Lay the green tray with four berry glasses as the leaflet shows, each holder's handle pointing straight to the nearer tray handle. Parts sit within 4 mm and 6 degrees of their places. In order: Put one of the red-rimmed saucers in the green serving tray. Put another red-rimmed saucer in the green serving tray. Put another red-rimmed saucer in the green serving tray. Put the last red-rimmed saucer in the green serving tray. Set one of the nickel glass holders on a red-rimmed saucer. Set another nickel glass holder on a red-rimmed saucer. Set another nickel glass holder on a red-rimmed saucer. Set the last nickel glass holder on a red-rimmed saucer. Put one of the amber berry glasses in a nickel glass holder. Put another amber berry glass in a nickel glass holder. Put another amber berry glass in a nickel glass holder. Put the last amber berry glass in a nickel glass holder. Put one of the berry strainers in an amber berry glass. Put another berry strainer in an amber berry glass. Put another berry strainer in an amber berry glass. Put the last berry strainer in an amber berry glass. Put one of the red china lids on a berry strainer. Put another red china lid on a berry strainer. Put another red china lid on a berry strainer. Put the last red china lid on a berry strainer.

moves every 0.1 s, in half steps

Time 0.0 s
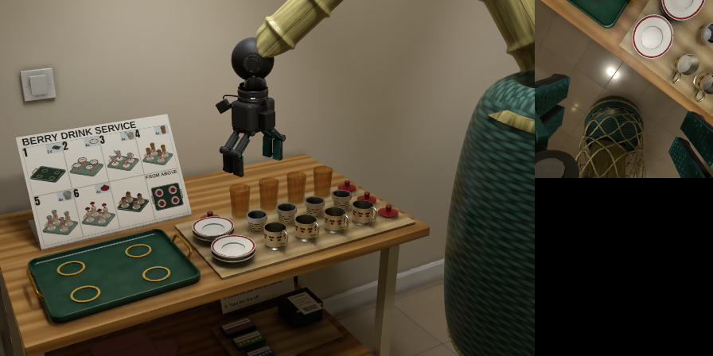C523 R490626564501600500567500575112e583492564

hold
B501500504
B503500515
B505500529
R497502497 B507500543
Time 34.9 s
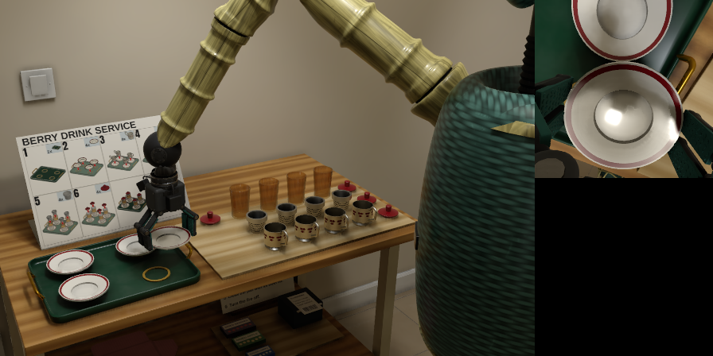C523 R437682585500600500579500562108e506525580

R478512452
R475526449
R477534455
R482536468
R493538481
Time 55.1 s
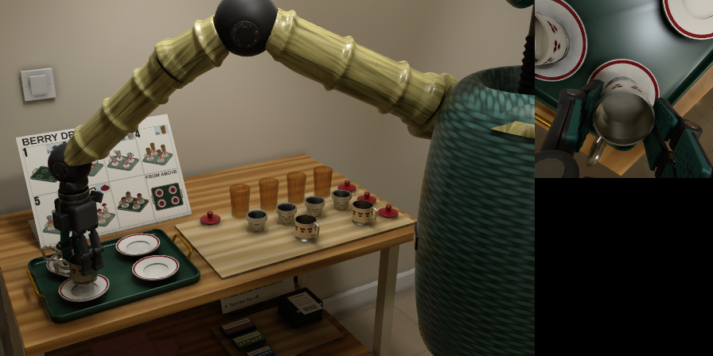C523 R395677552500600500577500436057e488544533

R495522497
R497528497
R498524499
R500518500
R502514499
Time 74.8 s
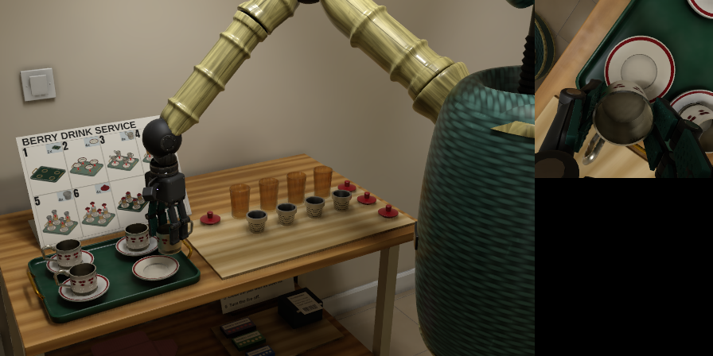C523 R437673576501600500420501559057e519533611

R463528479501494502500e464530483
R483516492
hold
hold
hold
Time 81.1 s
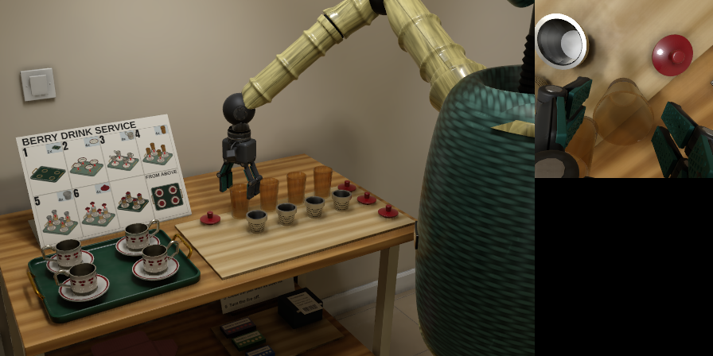C523 R479677650500600500415500553079e573544654

hold
R501498498500500500471
hold
hold
hold
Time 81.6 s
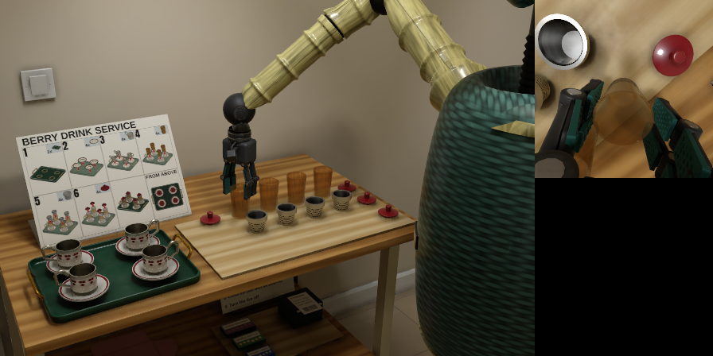C523 R479677650500600500415500553056e573544654

hold
hold
R498486499
R495472495
R481452485
R465438472e487474483
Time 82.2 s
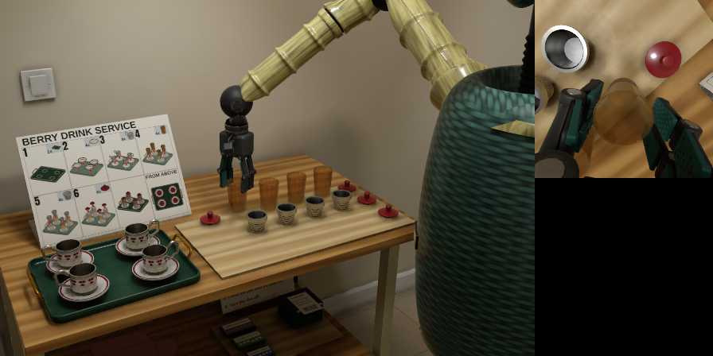C523 R476670648499600500415500553056e574541653

R443438460e464474475
R427450448e443476468
R419462442e429482464
R417470440500500500500e427488462
R414476439e422494460
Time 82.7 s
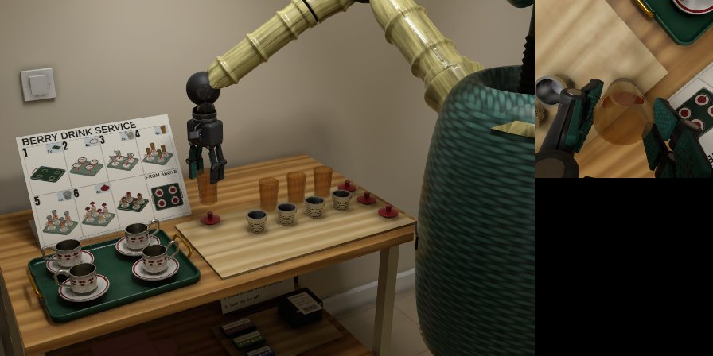C523 R455659634501600500415501553056e558536644

R414482437e423496457
R414484437e423500457
R412484438e425502455
R412484438e426504452
R414486439e428508452
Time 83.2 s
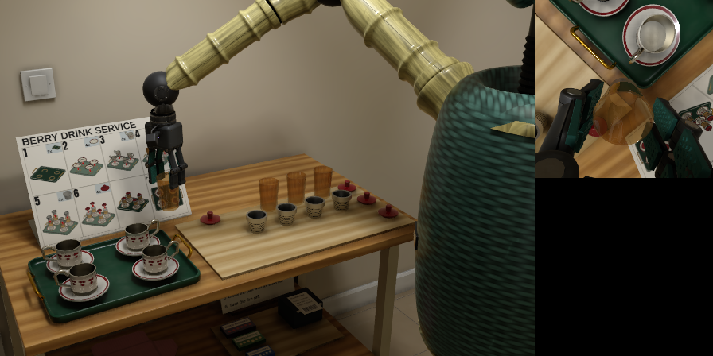C523 R434655618501600500415501553056e537536631

R414484439e430512451
R414484439e431514449
R414484439e433516446
R414484439e434520444
R414486437e434524442
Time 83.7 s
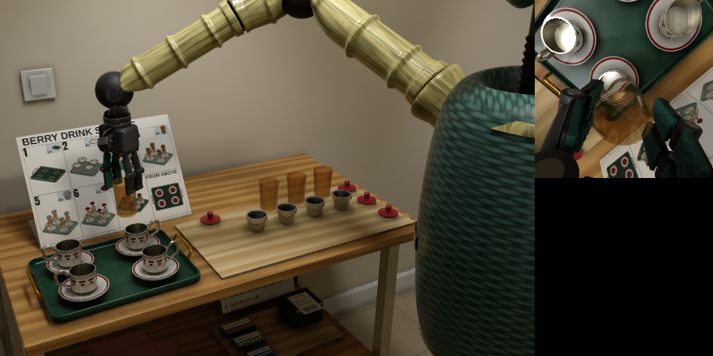C523 R408651599501600500415501553056e517540616

R414488439e435528439
R414492439e434534438
R414500439e434542436
R419514442e436550435
R428528450e441556440
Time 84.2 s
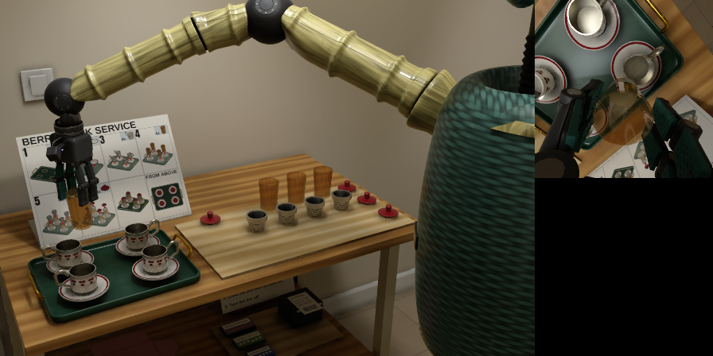C523 R385652583501600499415501553056e499551598

R451532466e459546458
R474528482e479528479
R493514496e492512494
Re500502500
hold
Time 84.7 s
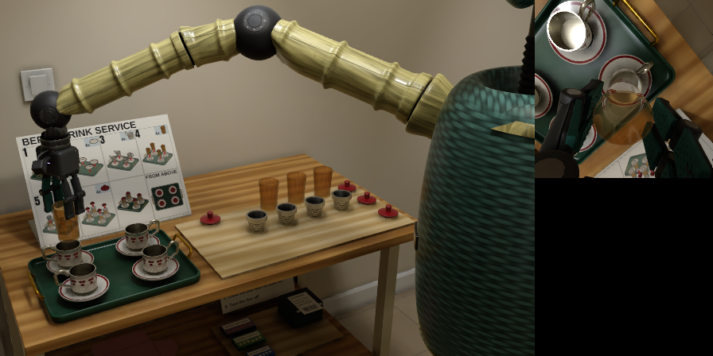C523 R380657579500600500415500553056e493559592

hold
R495508497
R493520496
R495536497
R498548501
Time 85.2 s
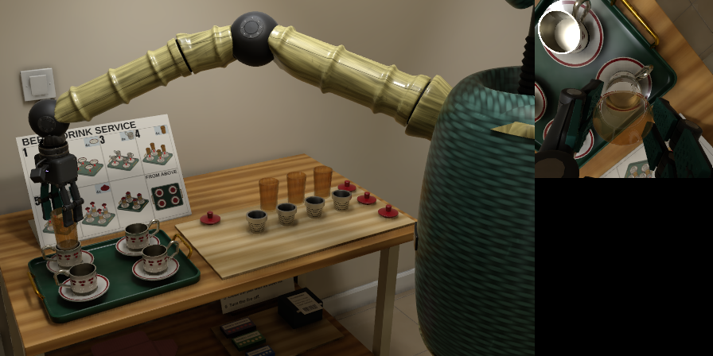C523 R378663579500600500415501553056e491562590

R500548500
R500540500
R500528500
R502514499
R502504499
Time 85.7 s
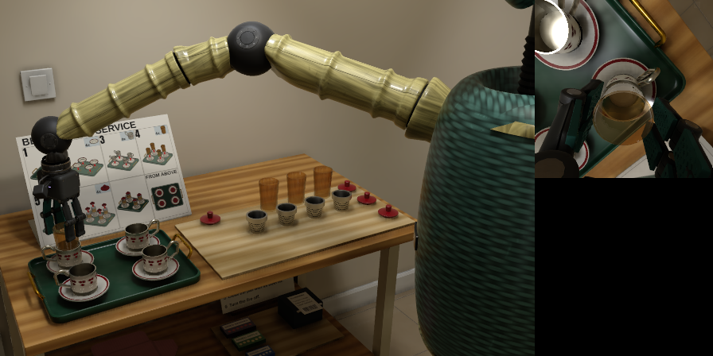C523 R378671579500600500415500553056e489567590

hold
hold
R500500500500500500519
hold
hold
hold
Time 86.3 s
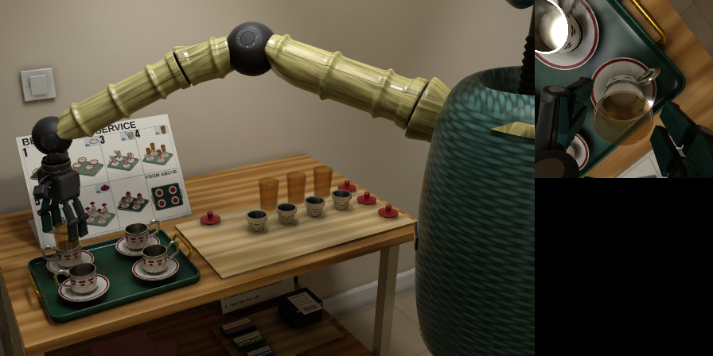C523 R378671579500600500415500553075e489567590

R501492498
R502480499
R507460504
R517436510e522456519
R536432523e537442535
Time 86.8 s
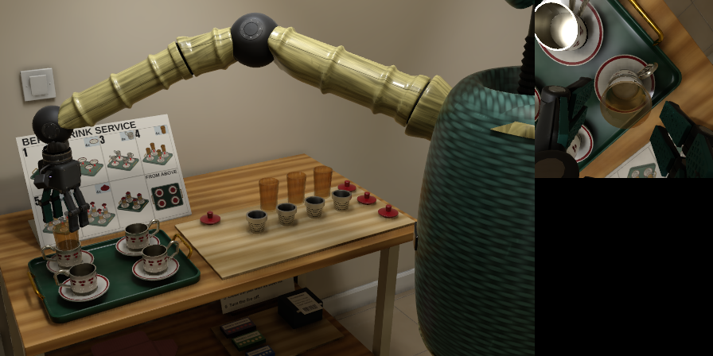C523 R380663580500600500415500553075e492561592

R559442539e552434552
R576466549e561440562
R584486555e564450565
R587500558e564458565
R587504558e564464563
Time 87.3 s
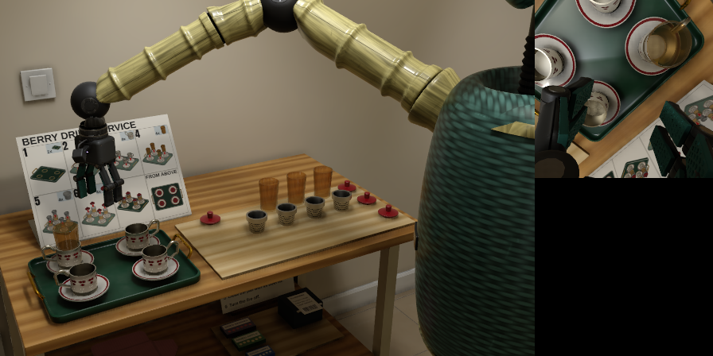C523 R400655594499600500415499553075e508545608

R587504558e565470561
R589506558e566474558
R589506556e567476554
R587506556e569480553
R587504558e570484551
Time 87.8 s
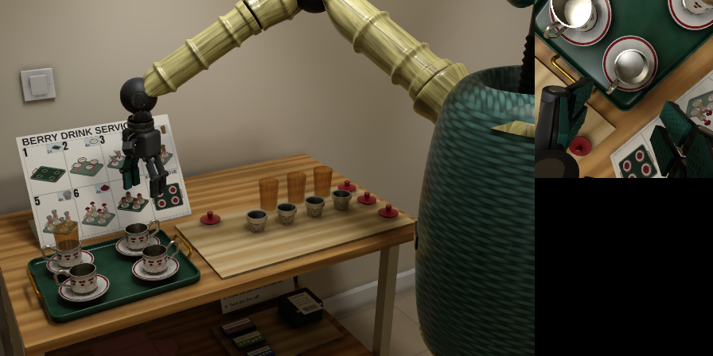C523 R421657608499600500415500553075e527538624

R587504558e572486550
R587504558501500498503e574488548
R587504556
R587506556
R585504557
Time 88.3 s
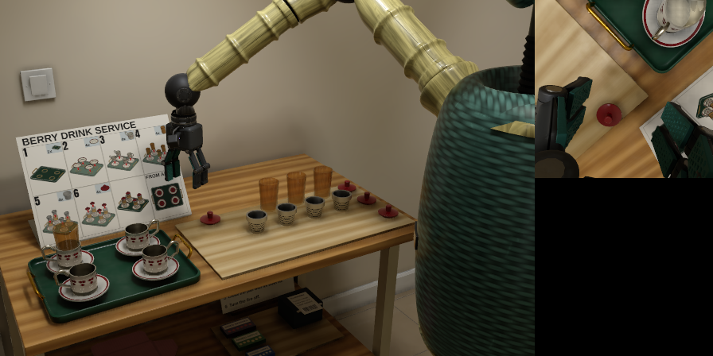C523 R448658626500600500415500553078e548534638

R587504558e583502543
R587504558
R587506558
R585504557
R587506556e589514535
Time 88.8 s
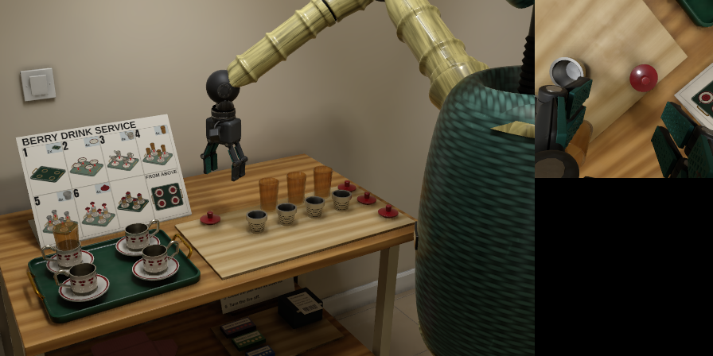C523 R471660642500600500415500553078e572535649

R587508558
R585514559
R582520556
R569524547
R552524535e544520515
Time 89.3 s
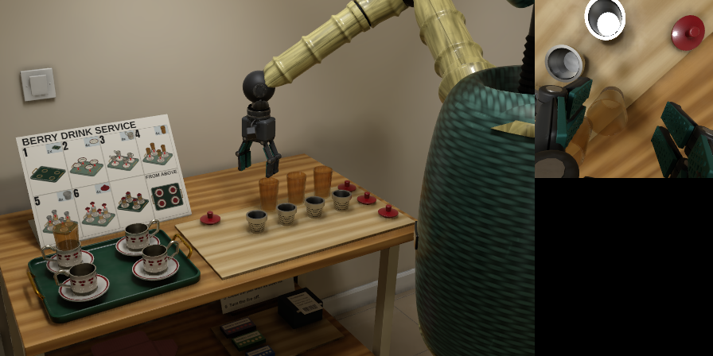C523 R493664657499600500415500553078e594540656

R529518521e526516509
R511510509e507504502
R502500501e498496499
Re498496499
R499496496500500500500
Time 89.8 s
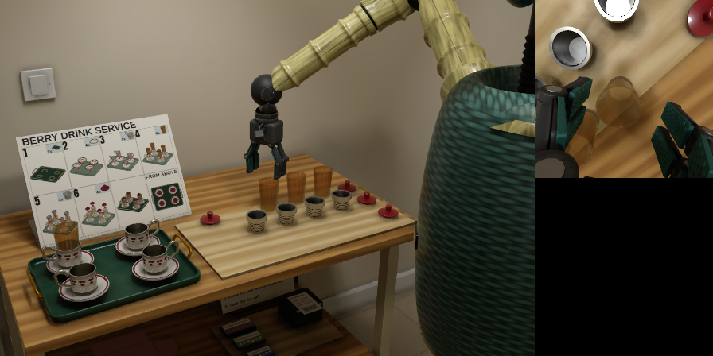C523 R497667660500600500415500553078e598542657

R499498498
R502506501
R507518504
R510524506
R509526504
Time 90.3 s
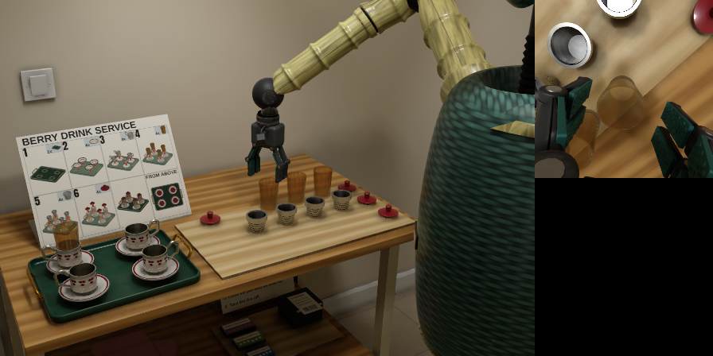C523 R499670661500600500415500553078e598544658

R504526501
R502526499
R499522498
R499514498e497510505
R501508498e501508504
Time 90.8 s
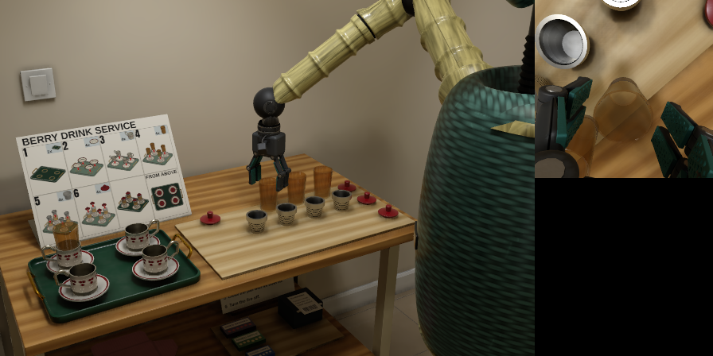C523 R499676662500600500415500553078e596547659

hold
hold
R499498498500500500472
hold
R500500500
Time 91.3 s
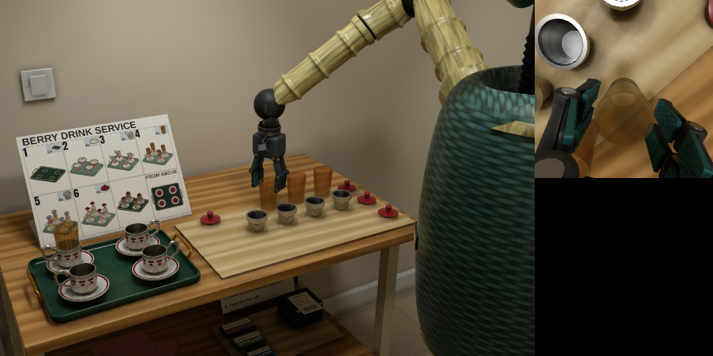C523 R499677661500600500415500553056e596547659

hold
hold
R499500498502500499493
R499500498502500499504
hold
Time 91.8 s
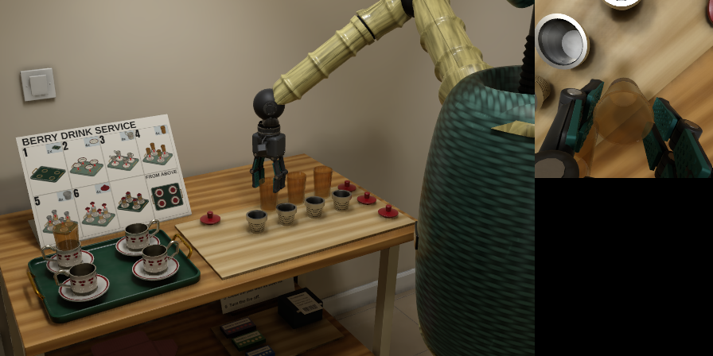C523 R499677661501600500415501553056e595547659

hold
hold
hold
R499486498501500502500
R496472495
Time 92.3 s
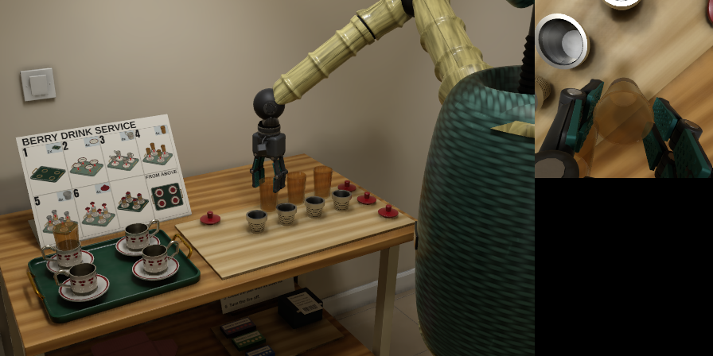C523 R499676662500600500415500553056e596546659

R484452482500500500500e501478489
R467440466e487472485
R449440446e465468481
R437450431e446466478
R429464425e430470474
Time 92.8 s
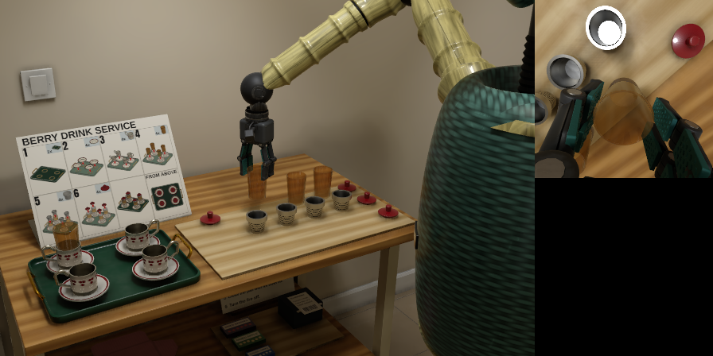C523 R489663651500600500415500553056e589538654

R426476421e423476472
R424484422e421480470
R424488424e420482469
R426488421e419484465
R425488419e420486460
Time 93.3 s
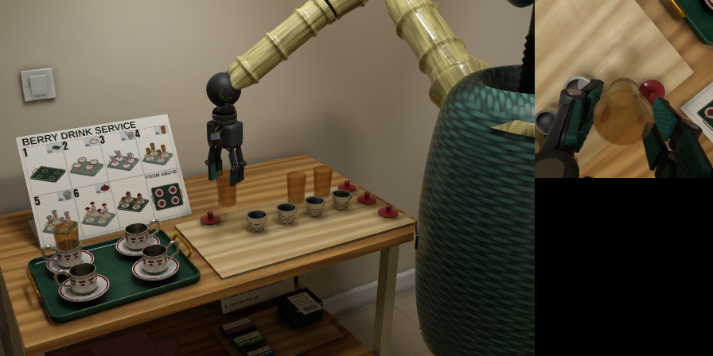C523 R469659629501600500415500553056e566532645

R423488420e422488458
R426490423e423492457
R426490421e422494453
R424490422e426496452
R424488422e428498450
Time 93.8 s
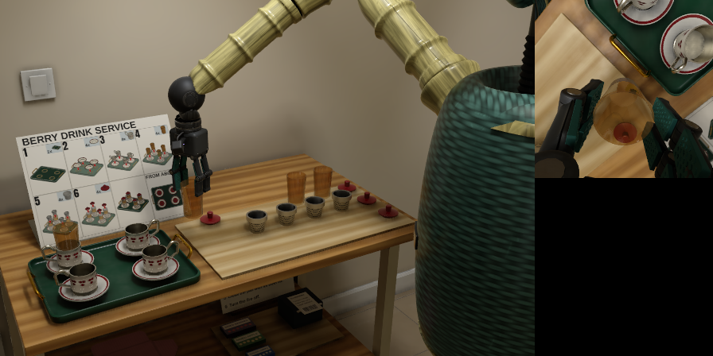C523 R448656607501600500415500553056e544529631

R426488421e429500447
R426488423e433502446
R424488424e433506446
R424488422e434510444
R424490422e436512441
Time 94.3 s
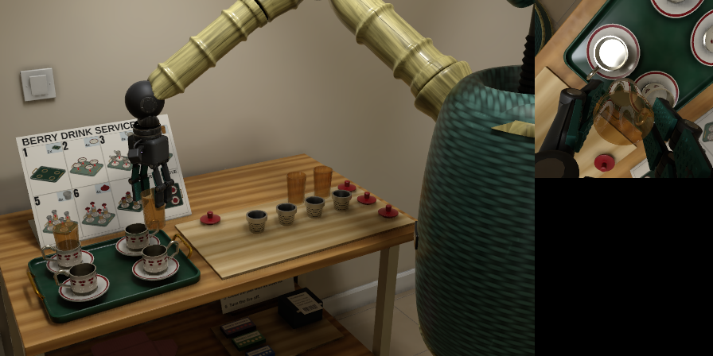C523 R428653586501600500415501553056e525531616

R426490421e437514441
R426490421e439516438
R424494422e438522436
R426500423e441528438
R429508427
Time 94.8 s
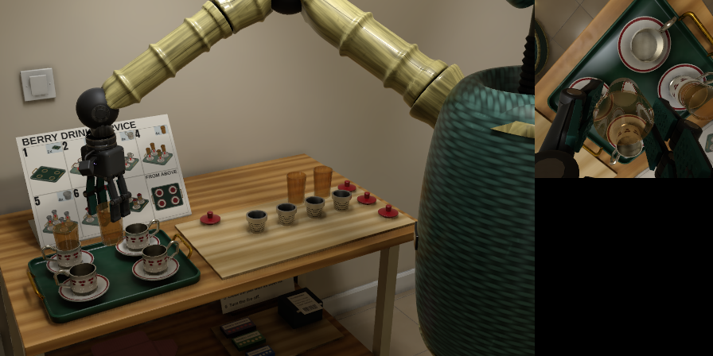C523 R407652564501600500415501553056e507537598

R435518431
R450524450
R470524469
R488514489
hold
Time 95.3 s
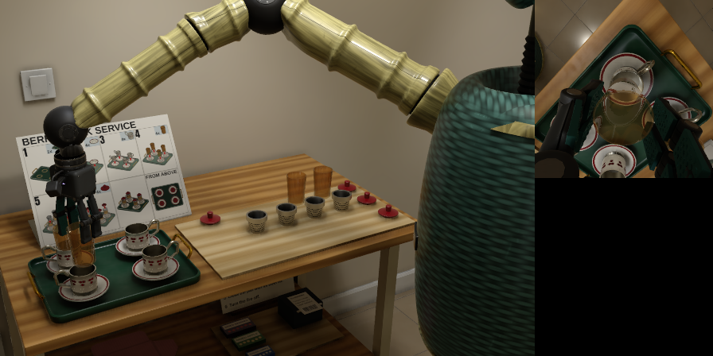C523 R396657552501600500415500553056e497544587

hold
hold
R495502495
R492510492
R494532493
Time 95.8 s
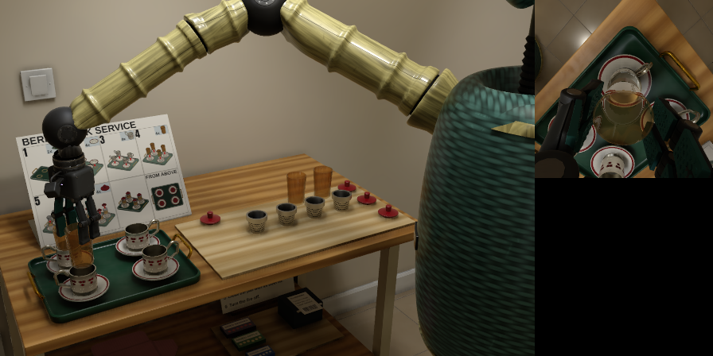C523 R395658552500600500415500553056e496545586

R498554499
R501556502e487532504
R500542500
R502528499
R502514499
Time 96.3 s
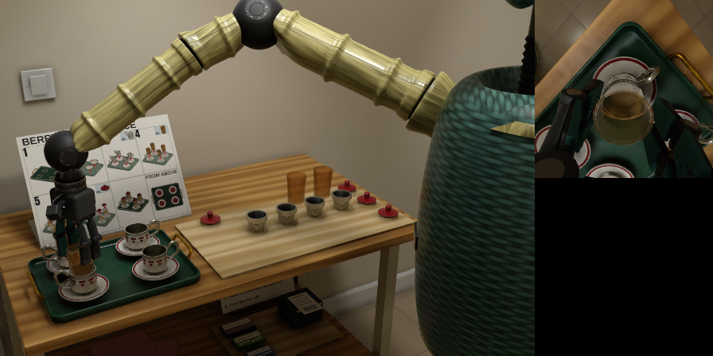C523 R395671551500600500415500553056e493552586

R500506500
R500502500
hold
hold
R500500500500500500519
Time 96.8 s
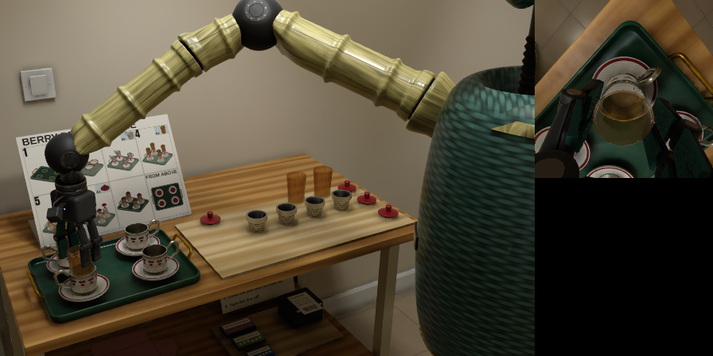C523 R395671551500600500415500553056e493552586

hold
hold
hold
R502492499
R502480501
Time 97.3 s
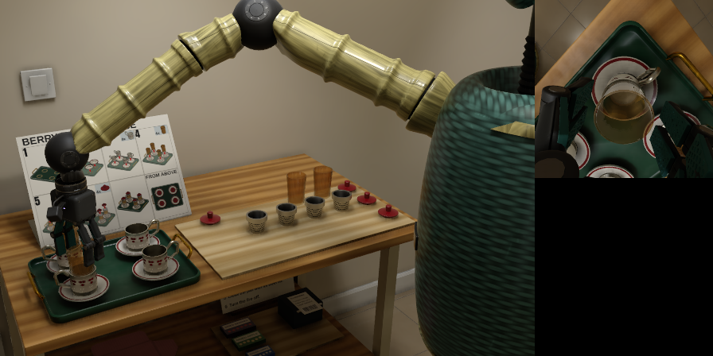C523 R395670551500600500415500553075e493552586

R508464508
R522450519
R541448536
R561462555e554452558
R572478571e559460569
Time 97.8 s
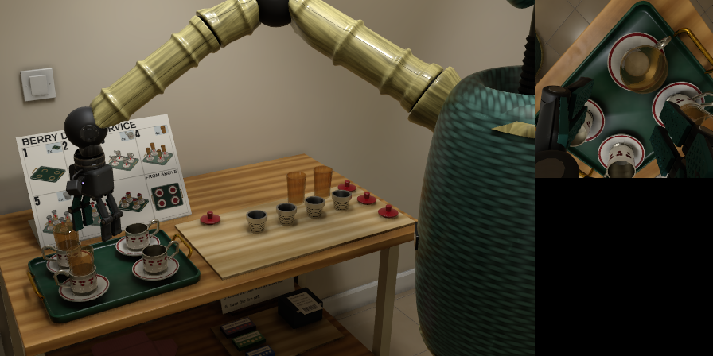C523 R405659561500600500415500553075e502541594

R575492574e560466566
R577498574e562470564
R581500573e564474563
R579498573e563478561
R579500573e564480559
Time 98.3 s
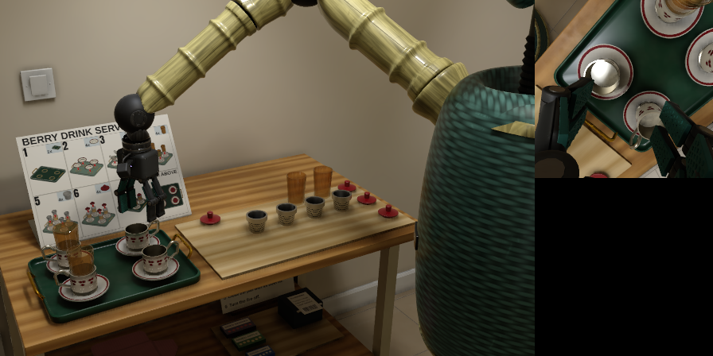C523 R426659582499600500415500553075e519533612

R578500576e568482558
R577500574e570486555
R579500573e572488555
R576500572e573490552
R577500574e575494552
